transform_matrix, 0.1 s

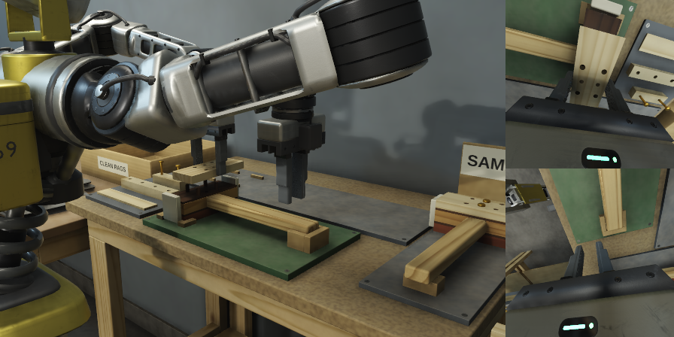R 288 -276 985, 0 0 -100, 100 -2 0, 24. L 372 4 964, 1 0 -100, -1 100 0, 58. Base. Camera -303 -725 1220, 72 65 -26, 67 -75 -1
right matrix: 0.016 1.000 0.005 0.288 1.000 -0.016 0.001 -0.276 0.001 0.005 -1.000 0.985; gripper: 0.024
left matrix: -1.000 -0.010 0.014 0.372 -0.010 1.000 -0.001 0.004 -0.014 -0.001 -1.000 0.964; gripper: 0.058
base: 0.000 0.000 0.000

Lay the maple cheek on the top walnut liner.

right matrix: 0.016 1.000 0.004 0.288 1.000 -0.016 -0.001 -0.277 -0.001 0.004 -1.000 0.985
left matrix: -1.000 -0.002 0.006 0.350 -0.002 1.000 0.002 0.003 -0.006 0.002 -1.000 0.963; gripper: 0.047
